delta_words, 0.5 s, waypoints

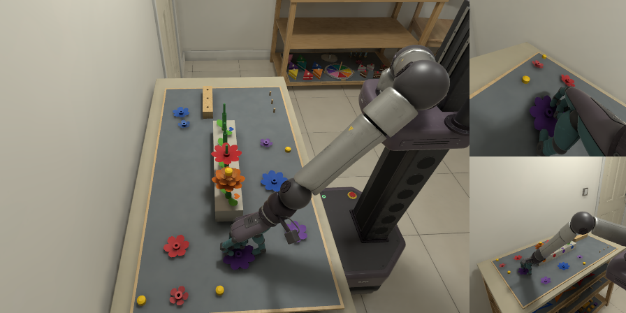R 38 806 410, -5 98 -18, -99 -7 -10, 32, tips 15 15 108, 16 79 109, 6 43 74, -10 40 66, -21 39 59. Base. Camera 819, 1 72 70, 100 -2 0

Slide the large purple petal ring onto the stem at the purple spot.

R right 1 down 5 tipaway 0 close 7t501504499i501495499m500500500r500500500l500500500 B500500500
